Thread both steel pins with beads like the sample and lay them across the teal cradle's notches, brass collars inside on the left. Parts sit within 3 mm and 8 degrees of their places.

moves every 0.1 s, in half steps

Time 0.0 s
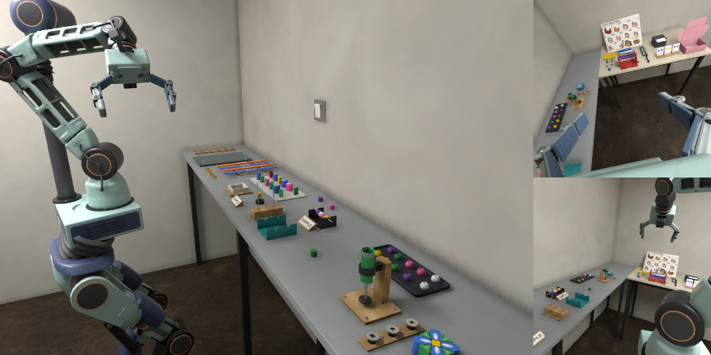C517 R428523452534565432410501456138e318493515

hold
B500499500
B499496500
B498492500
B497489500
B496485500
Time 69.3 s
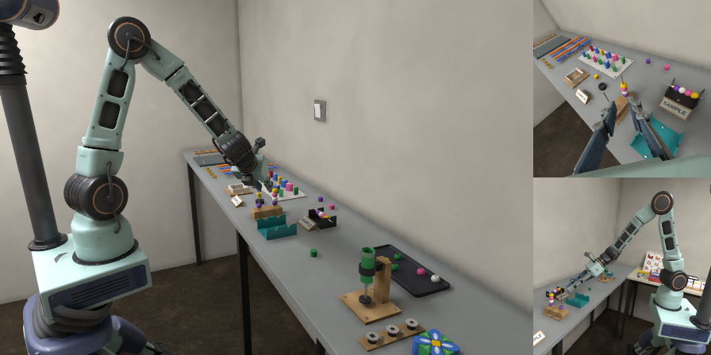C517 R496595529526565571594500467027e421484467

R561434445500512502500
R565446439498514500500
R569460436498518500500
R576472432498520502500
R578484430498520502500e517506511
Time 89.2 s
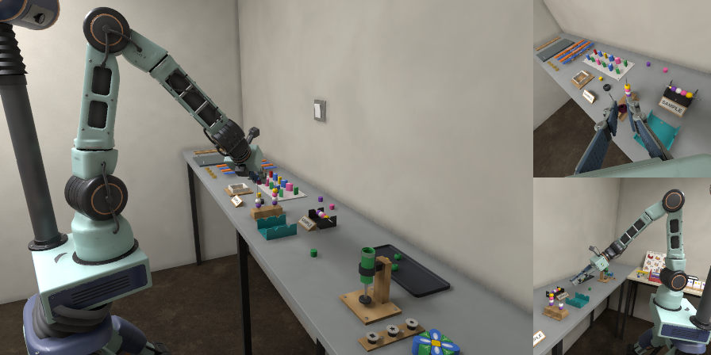C517 R489588527524565573595500469019e414481457

R465510526502486500500
R481506513
R494502504500498500500
hold
hold
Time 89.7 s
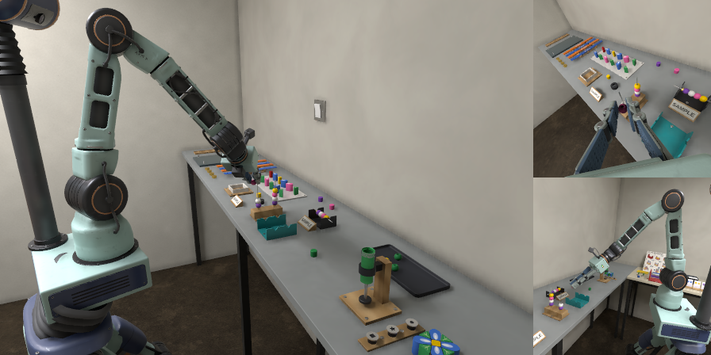C517 R486589530520564574597500474019e414481458

R505502520
R506502540
R505504550
R508502548
R508502538e507508528
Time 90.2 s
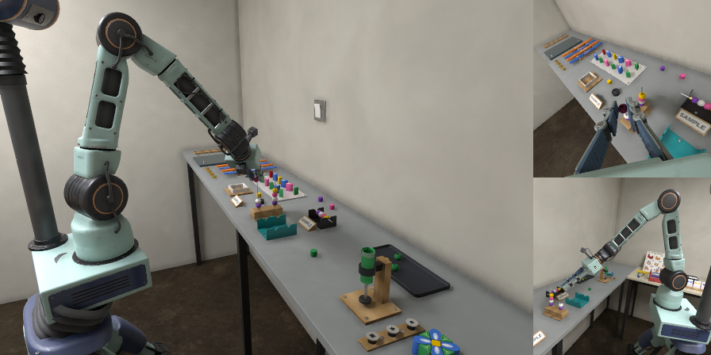C517 R488590541520565574597500474019e417482463

R505504528
R501504516
R502508506
R500510502
R500512502
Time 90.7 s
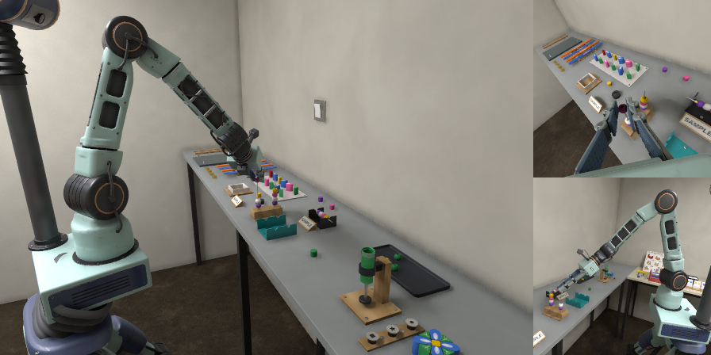C517 R488592544520564574596500474019e418484467

R500526500
R502540498
R504552496
R504554494
R502544496
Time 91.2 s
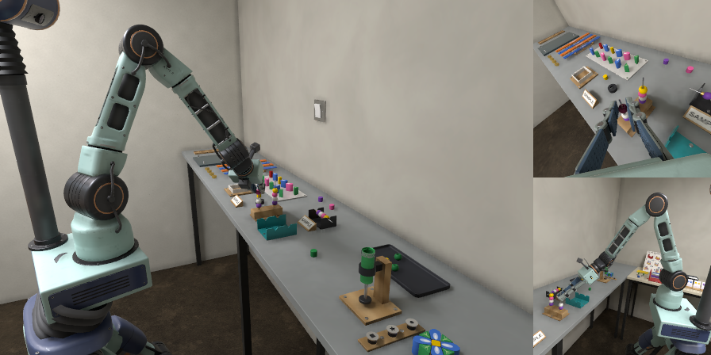C517 R489604543520564574596500474019e424488475

R500530498
R498516500500500500500
R498504500
hold
hold
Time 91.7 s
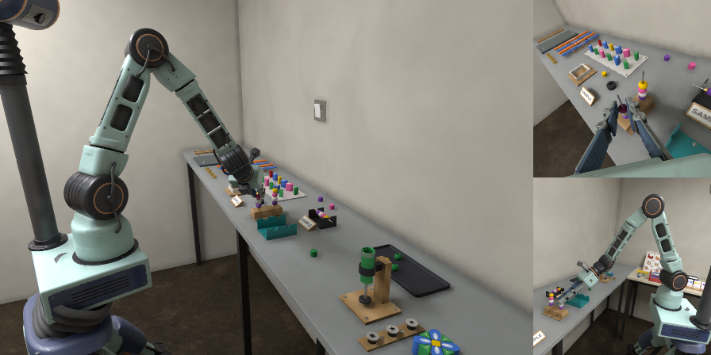C517 R489607543520564574596500474019e427490477

R502500500500500500510
R500500500500500500508
R500500500
hold
R500498498
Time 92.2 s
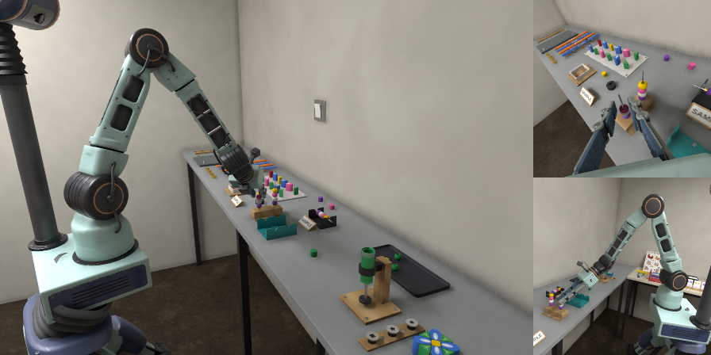C517 R489607543520564574597500474027e427490477

R497482482
R498464462
R515448447500508500500
R537440440500514500500
R551440439500518500500
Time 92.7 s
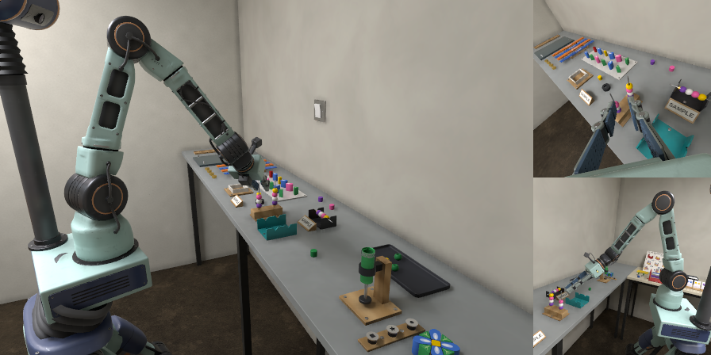C517 R494595531526564572594500467027e421484466

R563438437500522500500
R567446437498522500500
R572454434498526500500
R571470436500530500500
R571478436500534500500
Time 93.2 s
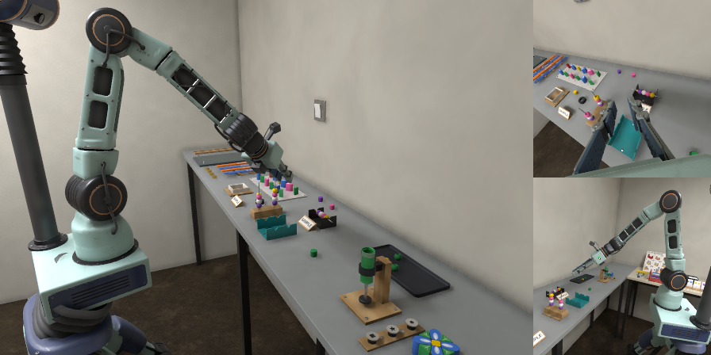C517 R512583513543564563583500444027e416481457

R573490436500536500500
R571496436500538500500
R565500439500538500500
R561500443500538500500
R557500447498536500500
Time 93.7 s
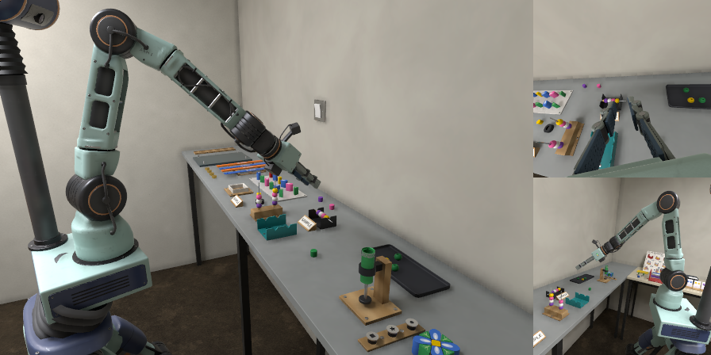C517 R530582496561565545559500419027e418482457

R553500451498536500500e507504518
R551500451500538498500
R550502455500536498500
R553508453500538500500
R550516455500538500500
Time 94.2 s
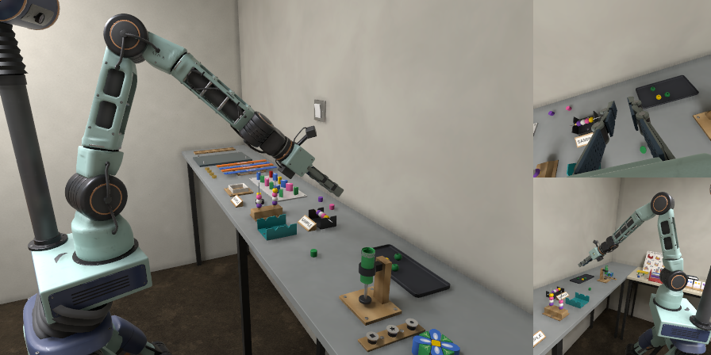C517 R544583482573565521527500404027e422484463

R546522458500536500500
R544526458500536500500
R544532458500538500500
R542538462500536500500
R542544462500536502500
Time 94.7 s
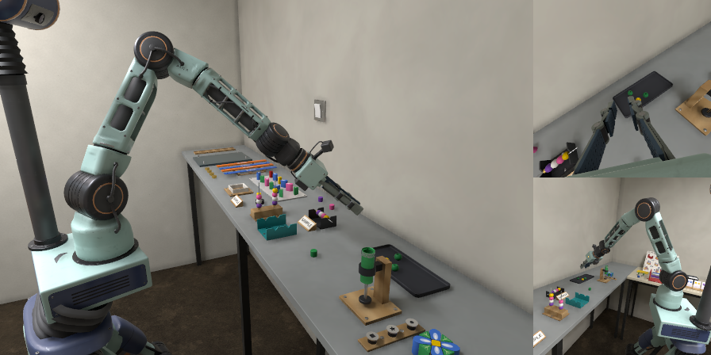C517 R556593470575566495493501400027e432492479

R540548464500536502500
R538550466500538502500
R536552470498536500500
R537558474498526500500
R537562480500514500500
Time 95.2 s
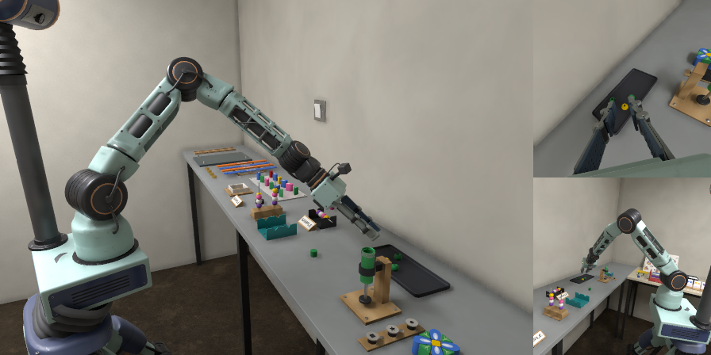C517 R566608461569567472463500407027e446507490

R529556485
R520542493
R510520501
R502506500
hold
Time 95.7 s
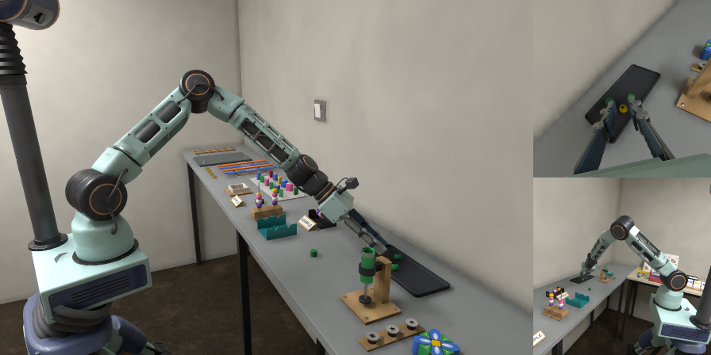C517 R570615460569567472462500407027e452515493

hold
R508518498
R516534499
R518538499
R514532499
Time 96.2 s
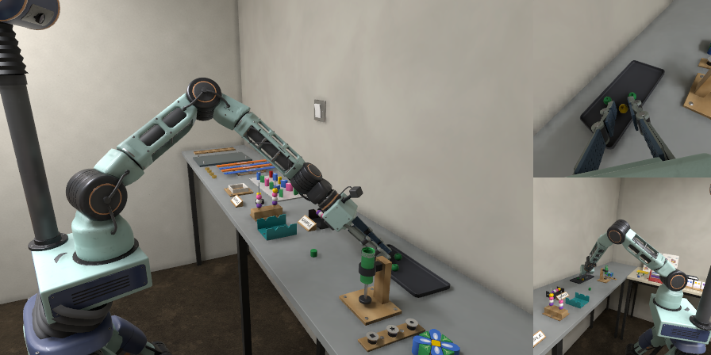C517 R573622460569567472462500407027e456520494

R508520498
R504512500
hold
hold
R500500500500500500488
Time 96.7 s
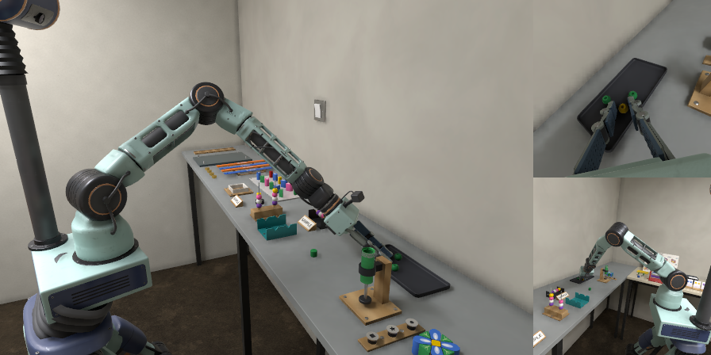C517 R574624460569567472462500407027e457523495

hold
hold
hold
R500496500
R498476502500500500494
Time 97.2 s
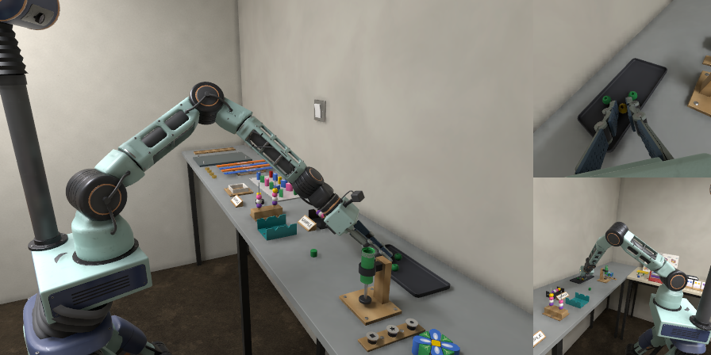C517 R574623460569567472462500407019e457523495

R496454504
R492448508
R490458507
R494478504
R498494502
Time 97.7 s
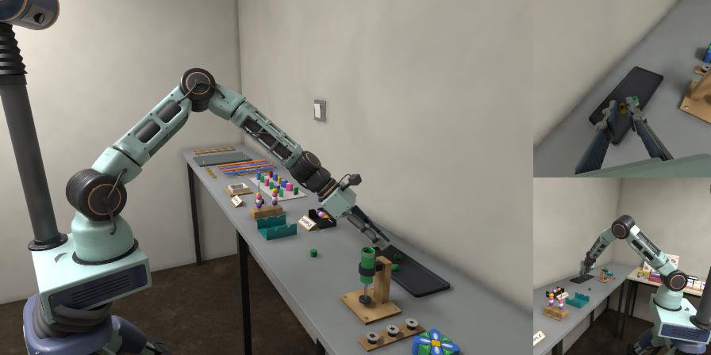C517 R572613461569567472462500407019e453514491

hold
hold
R490478507500494500500
R479456517500486498500
R464436528500478498500
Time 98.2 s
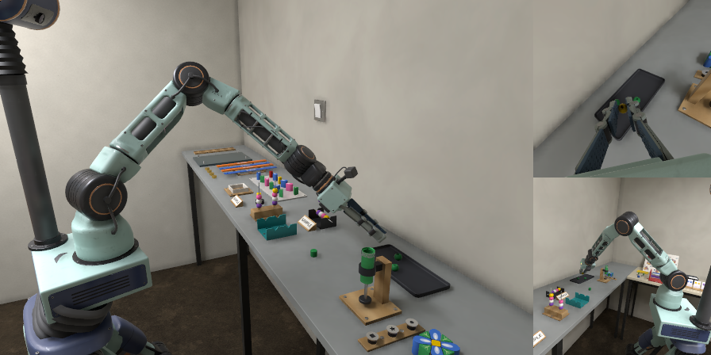C517 R568607464572566477470500405019e449510490

R456426534498472498500
R450424537498468496500
R448428541500466496500
R446436545500464498500
R444446543498464498500
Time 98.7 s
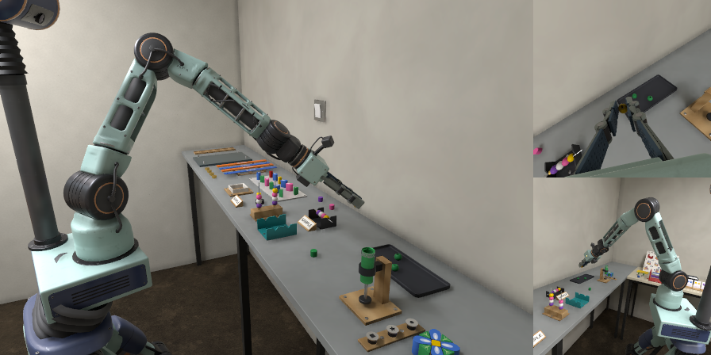C517 R555587475577563501501500400019e431493481

R442458545500464498500
R441472549500464500500
R441486547500464502500
R442494545500464502500
R444500545500464500500
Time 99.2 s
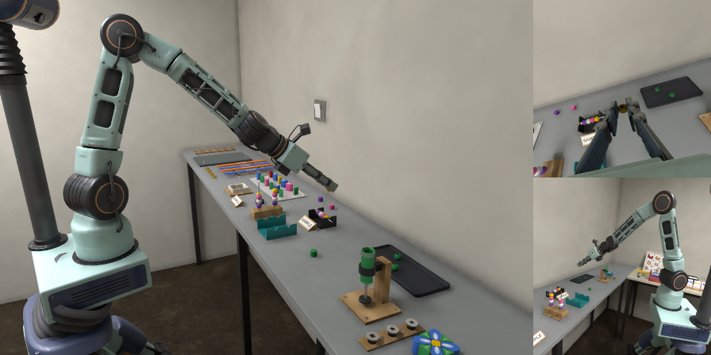C517 R539581488573563527535500406019e419484466

R444502545500464500500
R440502545500464502500
R433502549500464502500
R431502553500464502500
R427502556500464500500
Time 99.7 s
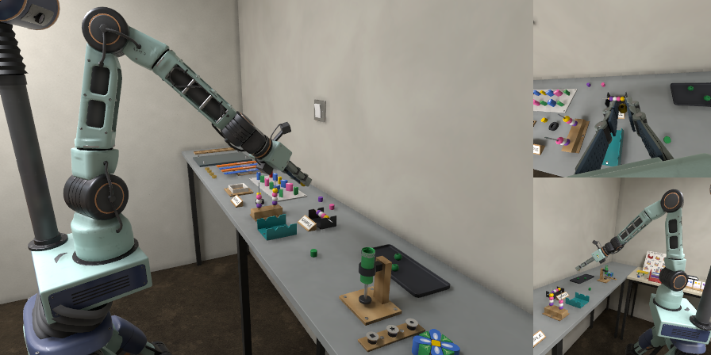C517 R522582502560564549564500423019e414481457

R423506560500466500500
R421512562500470502500
R429514554498470502500
R437514547498466502500
R440516545498464502500
